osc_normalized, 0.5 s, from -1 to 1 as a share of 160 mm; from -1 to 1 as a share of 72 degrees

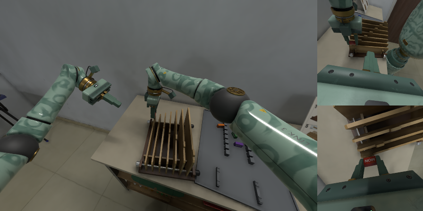R 575 27 902, -13 7 -99, -98 16 14, 33. L 528 175 1009, -27 -82 -50, -95 31 1, 0. Base. Head 0 42. Camera 175 0 1320, 74 0 -67, 0 -100 0

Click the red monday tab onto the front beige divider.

[-0.030, -0.057, -0.021, 0.200, -0.090, 0.001, 0.57, 0.000, 0.000, 0.000, 0.000, 0.000, 0.000, 1.00, 0.000, 0.000, 0.000, 0.000, 0.000]
